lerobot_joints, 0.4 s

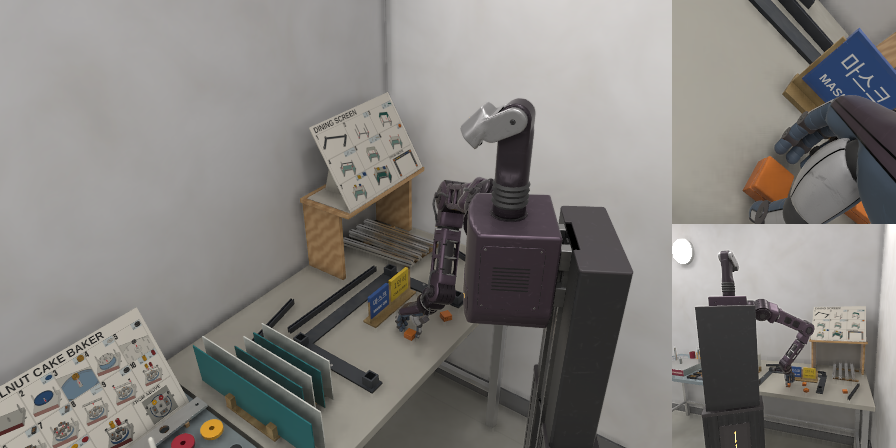R joints 38 67 -118 106 -19 -59 140, 266 -343 24, -1 -1 -100, 88 -47 0, 41, tips 13 12 105, 18 66 105, 4 66 105, -11 67 103, -23 68 92. Torso joints 841. Base. Camera 153 975 1157, 20 -85 -50, -98 -19 -7
{"j1.pos": 38.4, "j2.pos": 66.5, "j3.pos": -117.8, "j4.pos": 105.6, "j5.pos": -18.9, "j6.pos": -59.4, "j7.pos": 139.7, "grip.pos": 51, "thumb_x.pos": 12.9, "thumb_y.pos": 12.1, "thumb_z.pos": 104.5, "index_x.pos": 17.8, "index_y.pos": 66.0, "index_z.pos": 105.3, "middle_x.pos": 3.9, "middle_y.pos": 66.4, "middle_z.pos": 105.5, "ring_x.pos": -10.6, "ring_y.pos": 66.6, "ring_z.pos": 102.5, "little_x.pos": -23.1, "little_y.pos": 68.1, "little_z.pos": 92.0, "t1.pos": 841.5, "forward.pos": 0.0, "left.pos": 0.0, "turn_left.pos": 0.0}

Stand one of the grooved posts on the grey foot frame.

{"j1.pos": 40.9, "j2.pos": 76.2, "j3.pos": -114.0, "j4.pos": 118.5, "j5.pos": -22.0, "j6.pos": -64.5, "j7.pos": 138.6, "grip.pos": 52, "thumb_x.pos": 12.9, "thumb_y.pos": 12.2, "thumb_z.pos": 104.5, "index_x.pos": 17.8, "index_y.pos": 66.1, "index_z.pos": 105.3, "middle_x.pos": 2.9, "middle_y.pos": 66.4, "middle_z.pos": 105.5, "ring_x.pos": -10.6, "ring_y.pos": 66.7, "ring_z.pos": 102.5, "little_x.pos": -22.9, "little_y.pos": 67.5, "little_z.pos": 91.8, "t1.pos": 841.5, "forward.pos": 0.1, "left.pos": -0.1, "turn_left.pos": 0.0}
